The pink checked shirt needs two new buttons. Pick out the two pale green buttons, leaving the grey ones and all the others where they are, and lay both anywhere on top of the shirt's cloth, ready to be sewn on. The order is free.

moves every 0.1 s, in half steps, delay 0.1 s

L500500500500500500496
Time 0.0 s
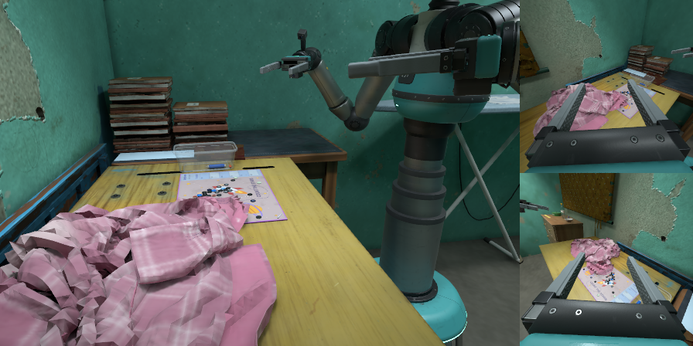C519 R511508489449513415414499552080e585551545 L532503363415511552552493585080e629530367

L490510504498500498500
L472524511494500492496
L455536520492502488500
L443546526489502484495
L431554535487500482500
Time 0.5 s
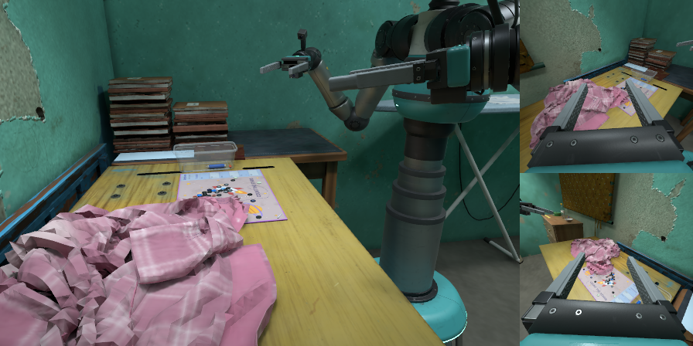C519 R511508489449513415415499552080e585551545 L525509366417518553552494585068e628528365

L424558543487500482496
L422558551487502482500
L424558559487502482496
L429554565487500482500e443466480
L433550569487500482496e434482491
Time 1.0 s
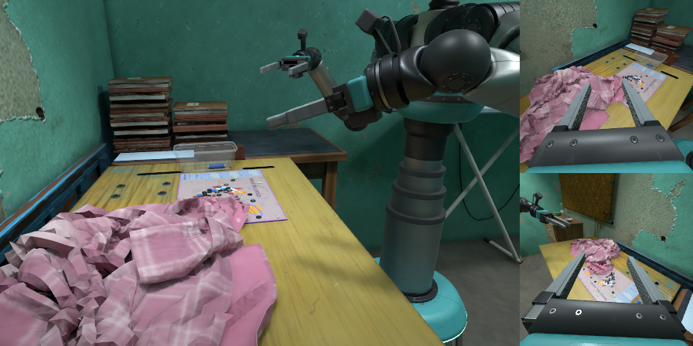C519 R511508489448513415415499552080e585551545 L505524379423538551553496585059e618519358

L437546573487500484500e424502505
L441546578489500484496
L447544586489500484500
L454542592487502484496
L462538596487502484500
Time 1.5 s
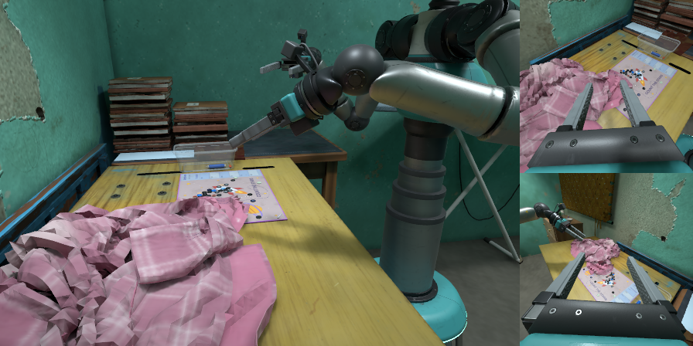C519 R510508489448514415415499552080e585551545 L488538403431556545553497584047e594521362

L470536599489500484495
L480534601489500482500
L488534603487502482496
L496534600487502482500
L506534602487502482496
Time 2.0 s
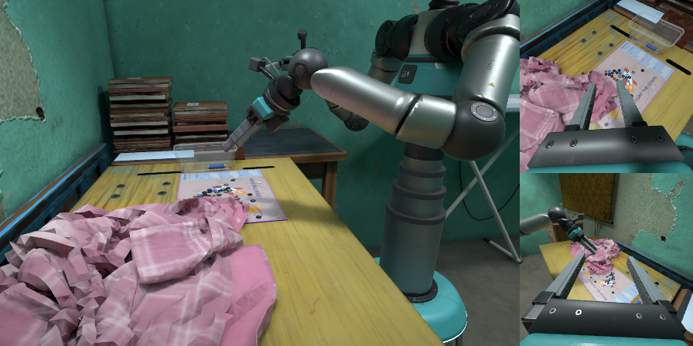C519 R511508489448513415415499552080e585551545 L483547430442571539554498584038e574526375

L518534601487502480500
L530534601485502481500
L540538594485502479500
L550542588485502479500
L547554574485502479500
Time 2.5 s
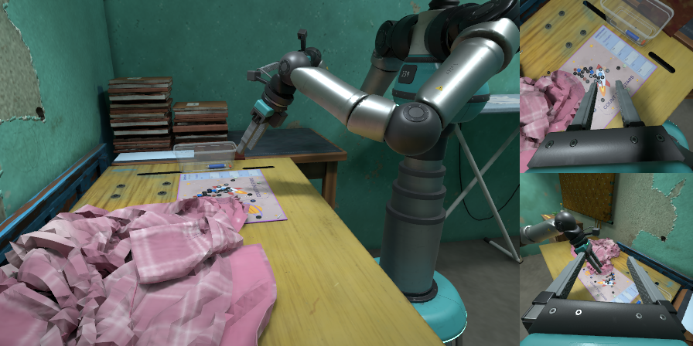C519 R510508489449513415415499552080e585551545 L492557456457585529555499583034e562528392

L534562557487502482500e486522555
L519564535492502488500
L507560520496500494500
L500548508
L498532504
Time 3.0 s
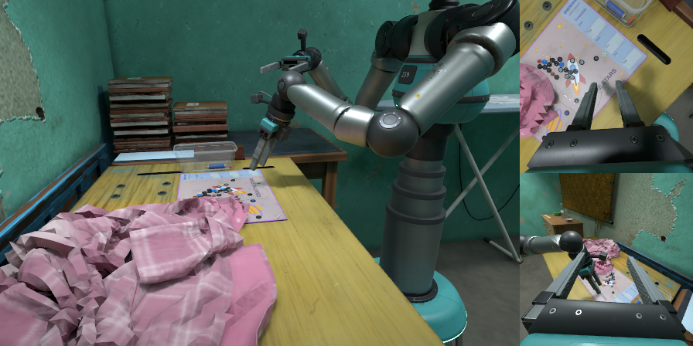C519 R511508489449513415414499552080e585552545 L496573465465591523556500583034e561533401

L500518502
hold
hold
hold
hold
L500500500500500500492
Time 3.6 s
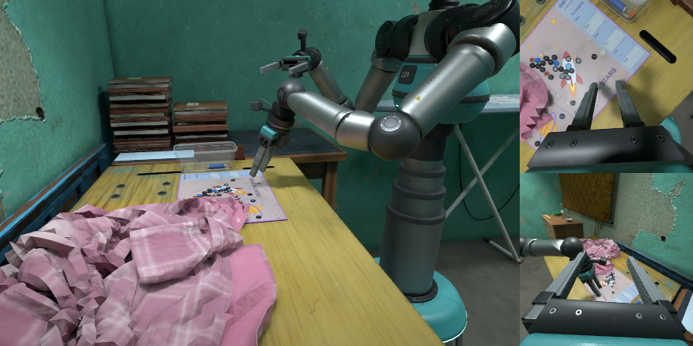C519 R511508489449513415414499552080e585552545 L496575465465591523556500583034e561534401

L500502500
L500506500
L500510500
L500510500
L500510500
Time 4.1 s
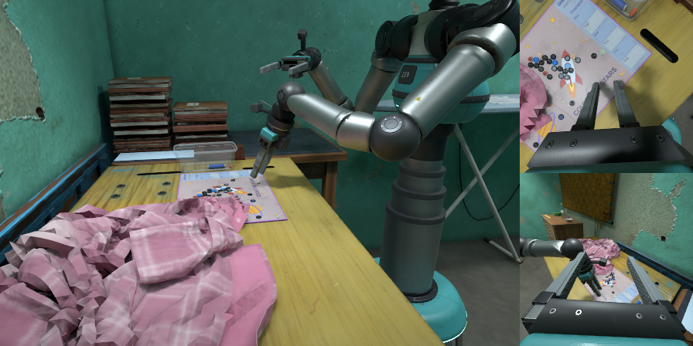C519 R511508489449513415414499552080e585552545 L496576465465591523556500583026e562535401

L500512500
L500512500
L502512500
L502512500
L500510500
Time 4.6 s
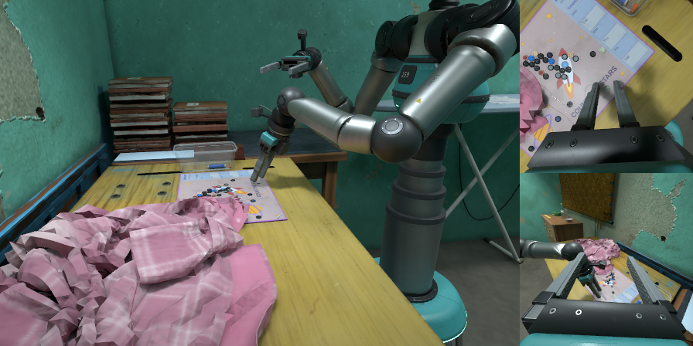C519 R511508489449513415414499552080e585552545 L497580465465591523556500583026e563536402

L500508500
L500508500
L500508500
L500510500
L500500500
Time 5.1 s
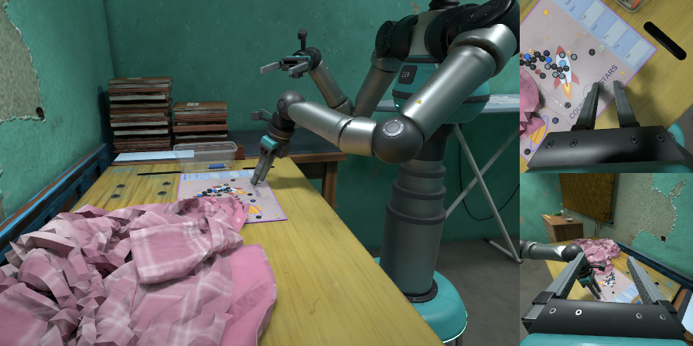C519 R511508489449513415414499552080e585552545 L497581465465591523556500583026e563536402

hold
hold
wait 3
L500500500500500500474
hold
hold
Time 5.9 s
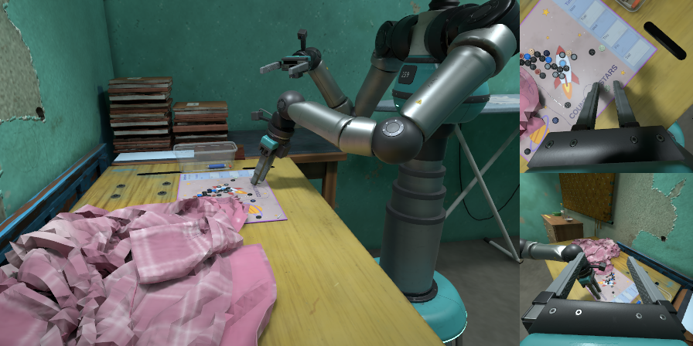C519 R511508489449513415414499552080e585552545 L497581465465591523556500583016e563536402

hold
hold
hold
L500484498500498500500
L498468492500494500500
L497448486500490500500
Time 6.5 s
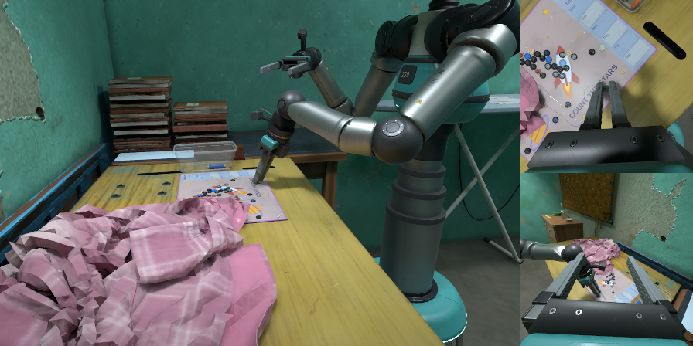C519 R511508489449513415414499552080e585552545 L497579465465591523555500584011e562535401

L497436478500486498500
L494422458500482500500
L494420440500480500500
L493430422500480500500
L490450408500480498500
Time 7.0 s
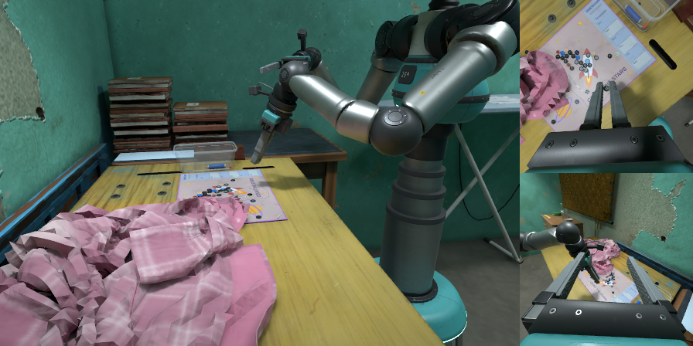C519 R511508489449513415414499552080e585552545 L495560454462591518542500591011e560529394

L488470396500478500500
L488484392500478500500
L488496392498478500500
L488500390498478500500
L488502390500480500500e532494461
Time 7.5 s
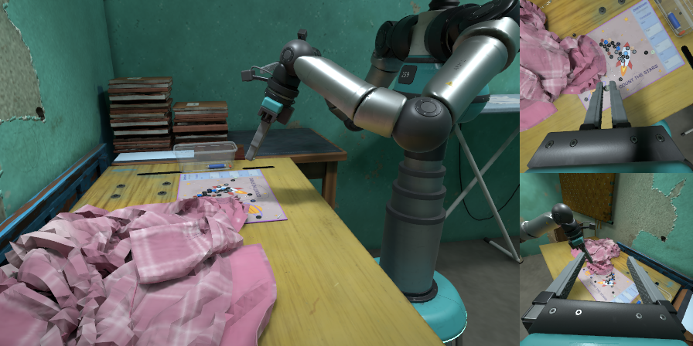C519 R511508489449513415414499552080e585552545 L493554429459591510525500597011e565525383

L488500392500480500500
L488500392500478500500
L488502390498478500500
L488508392498480502500
L488518394500480502500
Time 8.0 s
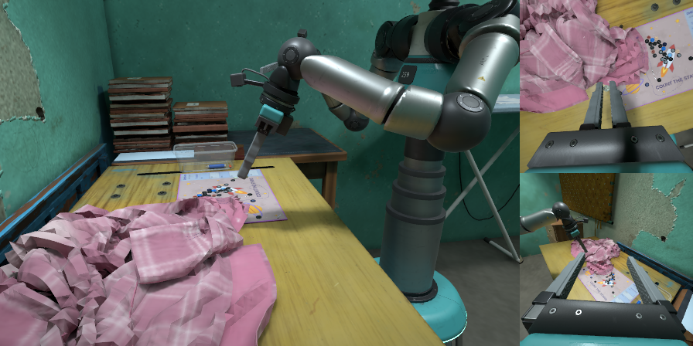C519 R511508489449513415414499552080e585552545 L489555397458591501503500600011e575521371

L490536400500478500500
L490552410500478500500
L491566428500480500500
L494568448500482502500
L497564468498486500500
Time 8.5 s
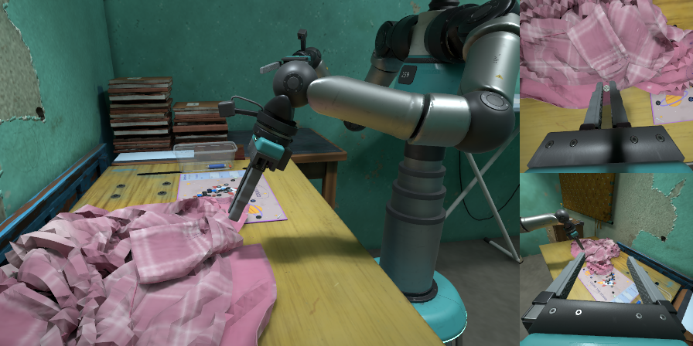C519 R511508489449513415414499552080e585552545 L487565375458591495486499599011e578522370

L499554480498488500500
L500540488500492500500
L500524492500494500500
L498512496
L500504502500500500500
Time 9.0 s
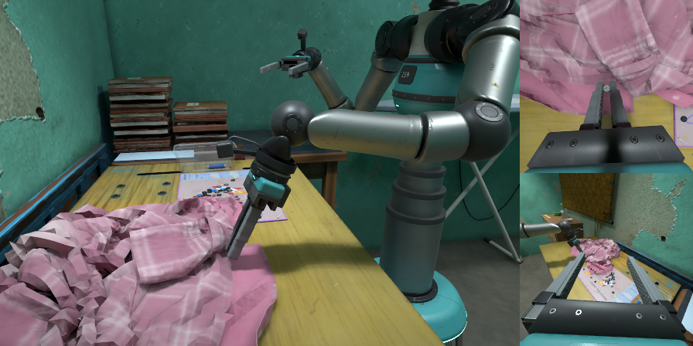C519 R511508489449513415414499552080e585552545 L487578369459591490477500597011e579526372

L500500502
hold
hold
L500504500
L500508500
L500510500
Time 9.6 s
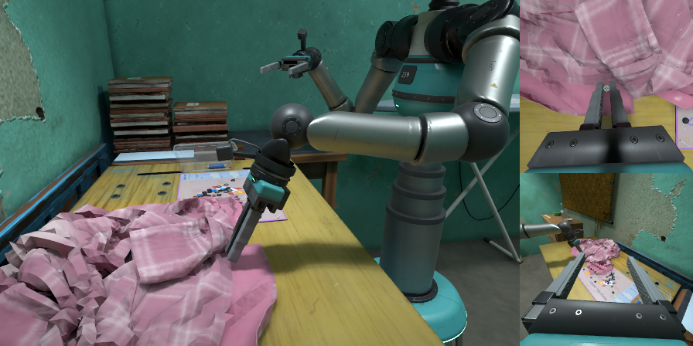C519 R511508489449513415414499552080e585552545 L487579369459591490477500597011e579526372

L500510500
L500508500
L500508500
L500508500
L500508500
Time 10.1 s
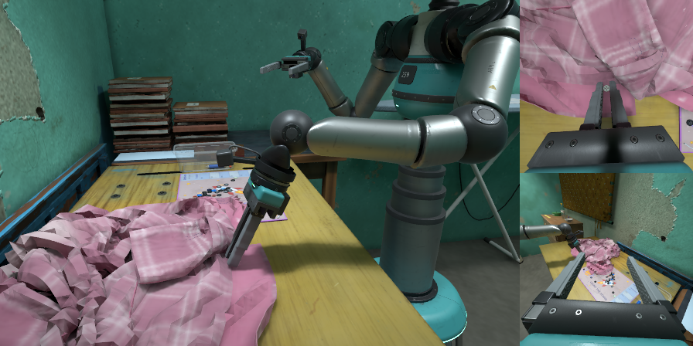C519 R511508489449513415414499552080e585552545 L487581369459591490477500597011e579527372

L500508500
L500500500
hold
hold
hold
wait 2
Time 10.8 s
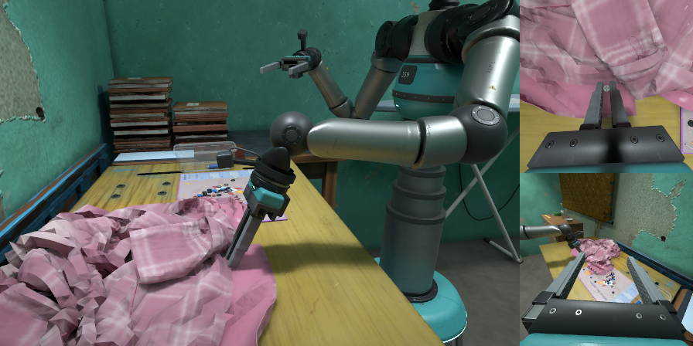C519 R511508489449513415414499552080e585552545 L487582369459591490477500597011e579527372

L500500500500500500510
L500500500500500500508
hold
L500500500500500500497
L500500500500500500490
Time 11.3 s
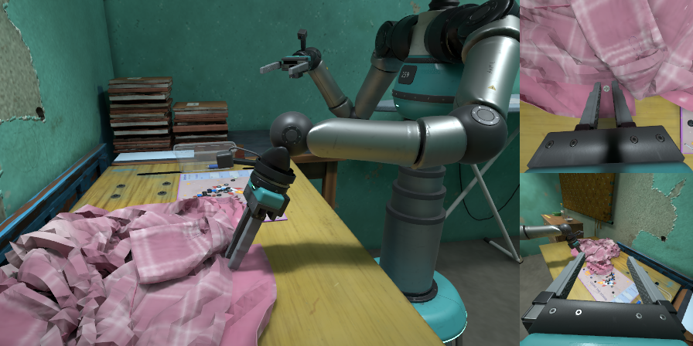C519 R511508489449513415414499552080e585552545 L487582369459591490477500597016e579527372

hold
L500490502500502500507
L500470506500508500500
L498448512500516502514
L499432520500520500500
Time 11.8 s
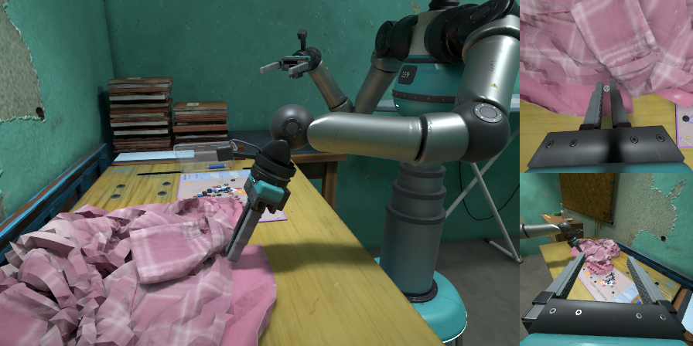C519 R511508489449513415414499552080e585552545 L487576370458590492482500598012e579525371

L499424534500524500500
L496420552500528500500
L497428570500530500500
L495444586500530500500
L494464598500530500500
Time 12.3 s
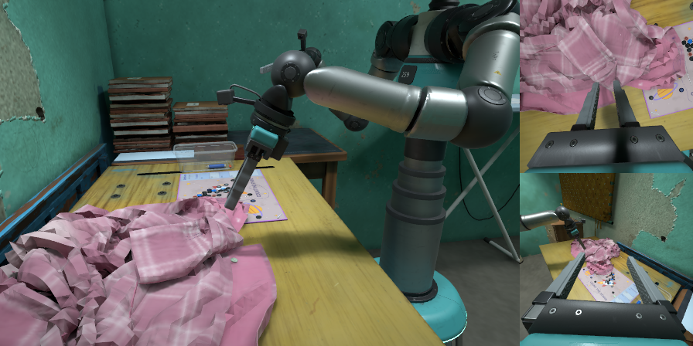C519 R511508489449513415414499552080e585552545 L486558383457590502505500600026e577520369

L494480604500530500500
L492490604500530500500
L494498606502532500500
L494500606502530500500
L494500606500530500500
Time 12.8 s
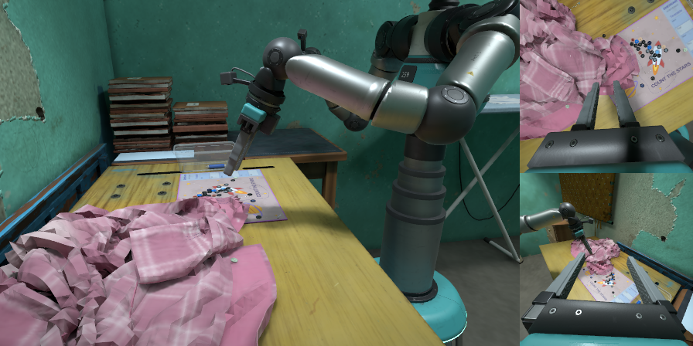C519 R511508489449513415415499552080e585552545 L484554414460590515535500594026e566520378

L492500604500530500500
L494500606500530500500e462508554
L494500606500530500500
L494500606500530500500
L494504604502530500500
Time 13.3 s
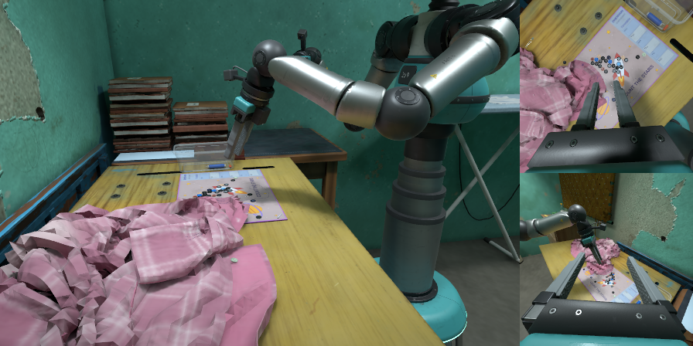C519 R511508489449513415415499552080e584552545 L482554440465591524558500582026e558521389

L494514604502530502500
L494528600500530502500
L494544592500530500500
L495558580500530500500
L496568562502526502500
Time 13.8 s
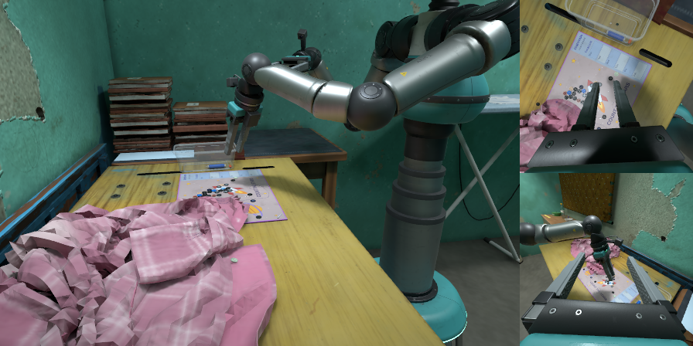C519 R511508489448513415415499552080e584552545 L480561466473590533578500562026e550521405

L498568542502522502500
L499560526500518500500
L501546516500514500500
L500532508500510500500
L500518504
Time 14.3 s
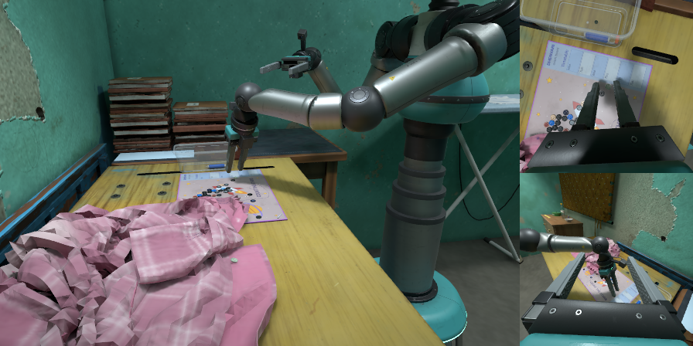C519 R511508489449513415415499552080e584552545 L480577475480590538588500547026e550524416

L500508502500502502500
hold
L500500498500500500500
hold
hold
L500500502
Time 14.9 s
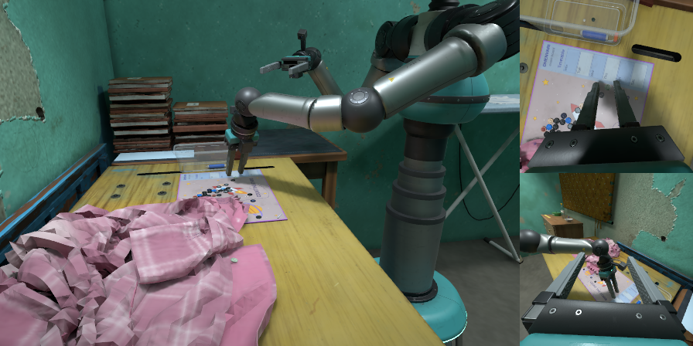C519 R511508489449513415414499552080e584552545 L480579475480590538589500546026e550524417

L500504504
L500508504
L500510502
L500510500
L500510500
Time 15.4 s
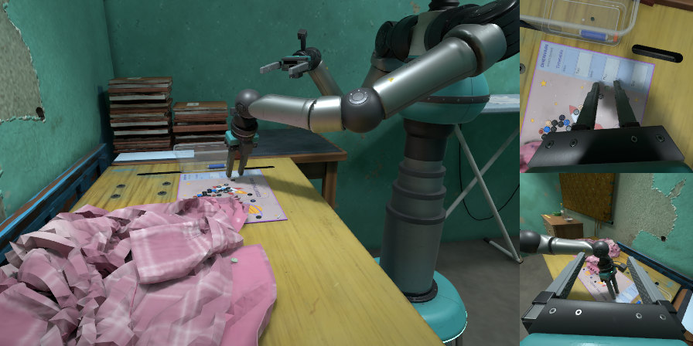C519 R511508489449513415414499552080e584552545 L480580476480590538589500546026e550524417

L500508500
L500508500
L500510500
L500500500
hold
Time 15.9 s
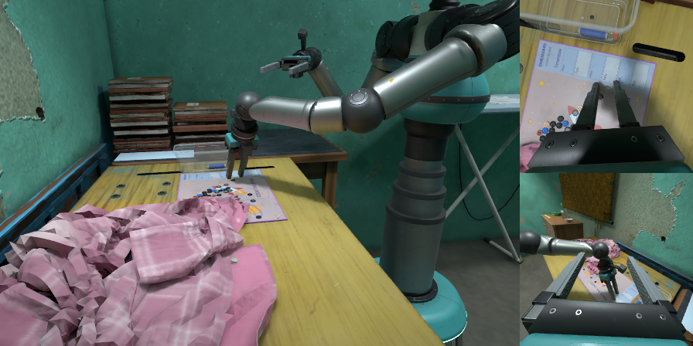C519 R511508489449513415414499552080e584552545 L480581476480590538589500546026e550525418

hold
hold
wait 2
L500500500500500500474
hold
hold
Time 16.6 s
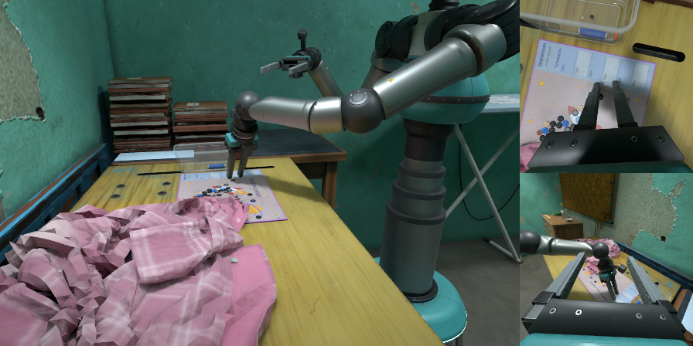C519 R511508489449513415414499552080e584552545 L480581476480590538589500546013e550525418

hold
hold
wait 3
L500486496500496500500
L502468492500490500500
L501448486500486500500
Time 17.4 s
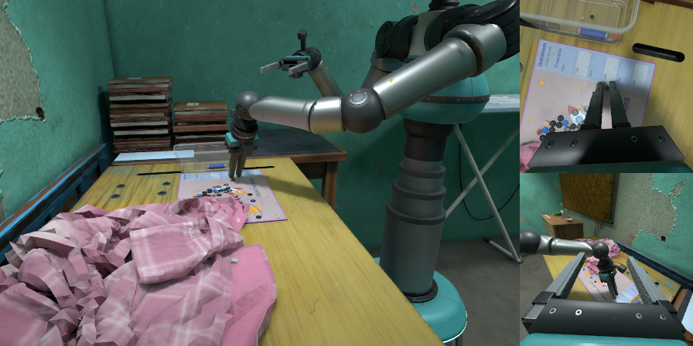C519 R510508489449513415414499552080e584552545 L480580476480590538588500547011e550525417

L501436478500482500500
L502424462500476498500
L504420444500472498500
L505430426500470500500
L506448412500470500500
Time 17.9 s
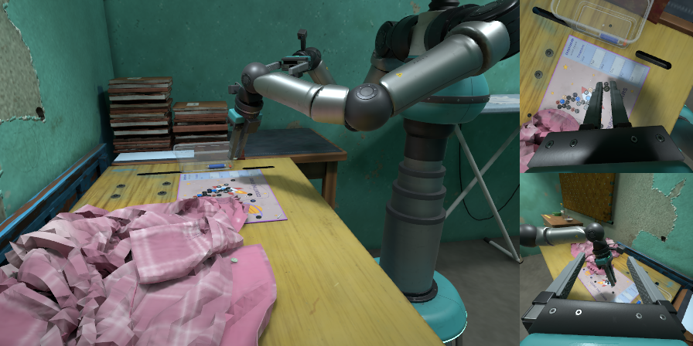C519 R511508489449513415414499552080e584552545 L481563467473590533578500563012e550521407

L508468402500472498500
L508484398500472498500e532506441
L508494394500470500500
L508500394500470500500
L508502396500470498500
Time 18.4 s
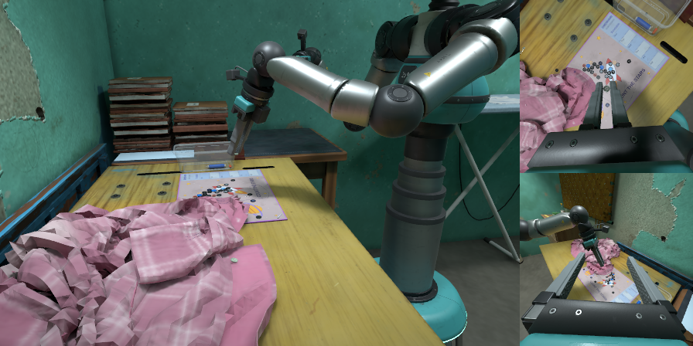C519 R511508489449513415414499552080e584552545 L483554441464590525557500582012e557521390

L508502396500470498500
L508500394500472500500
L508500394500472500500
L510500394500470500500
L510502394498470500500
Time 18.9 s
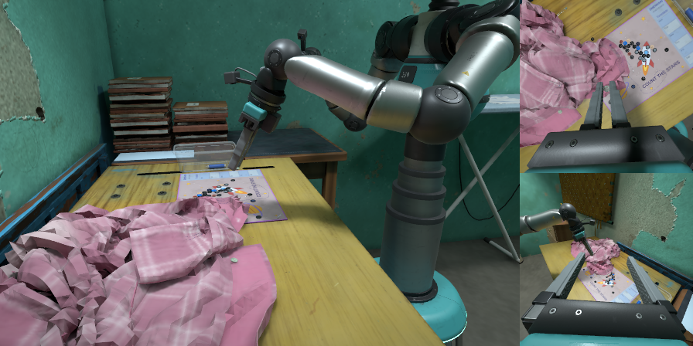C519 R511508489449513415414499552080e584552545 L485554413459590515533499594011e568520376

L508500394498470500500
L508502396500470500500
L508510396500470500500
L508524398500470498500
L506542406500470500500
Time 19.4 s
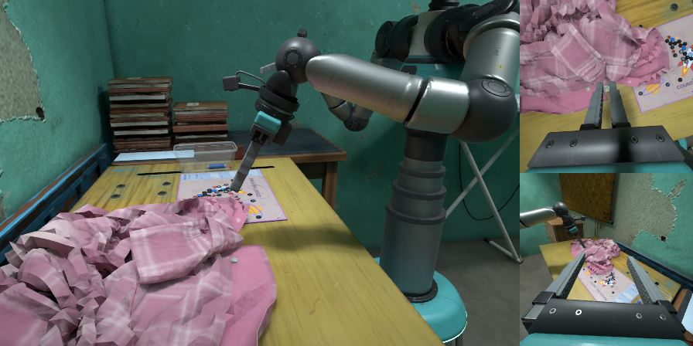C519 R511508489449513415414499552080e584552545 L488555384457590503505500600011e578517367

L507558416500470500500
L505568432500472500500
L504570452500476500500
L503564472498480500500
L501554482498484500500
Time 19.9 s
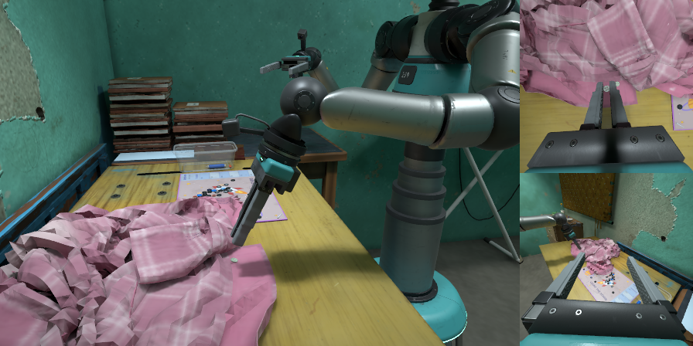C519 R511508489449513415414499552080e584552545 L490572363458591491478499597011e582521367

L500538490500490500500
L500526496500492500500
L500512498
hold
hold
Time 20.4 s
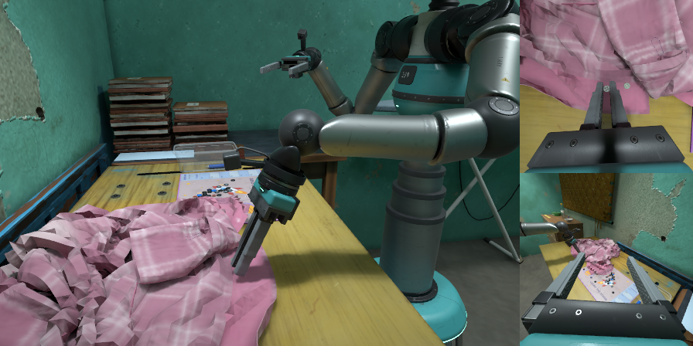C519 R511508489449513415414499552080e584552545 L490580361459590487470500595011e582523368

hold
L500502500
L500506500
L500510500
L500510500
L500508500
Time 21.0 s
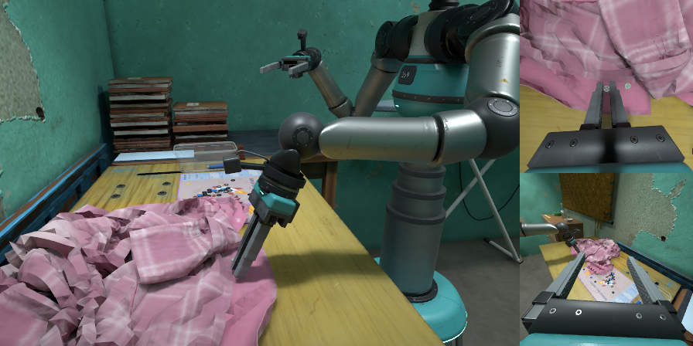C519 R511508489449513415414499552080e584552545 L490581361459590487470500595011e582524368

L500508500
L500508500
L500500500
hold
hold
hold
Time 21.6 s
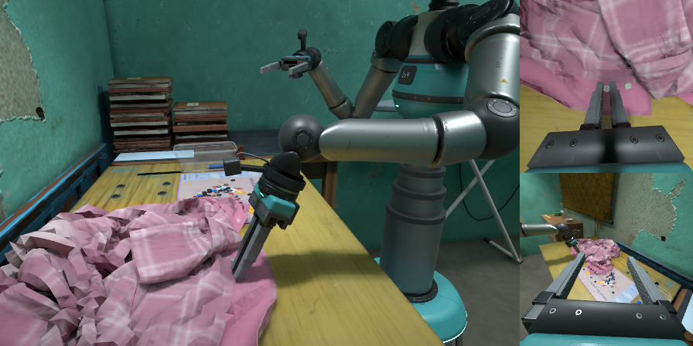C519 R511508489449513415414499552080e584552545 L490582361459590487470500595011e582524369

hold
hold
L500500500500500500510
L500500500500500500508
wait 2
L502496500
